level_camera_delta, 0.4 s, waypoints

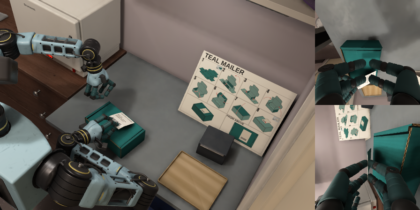R -87 1015 804, 65 27 71, -18 96 -20, 0, tips 18 -5 131, 19 6 130, -19 5 130, -19 -6 131. L -140 999 925, 18 97 -16, 68 0 73, 5, tips 18 10 109, 19 -10 109, -19 -10 109, -19 10 109. Base. Camera 1139, 7 74 67, 100 -9 0

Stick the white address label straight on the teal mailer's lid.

R499511500498500502500t500511494i500483491m500482490r500518490 L530510477506500507501t500500500i500500501m500500500r500501500
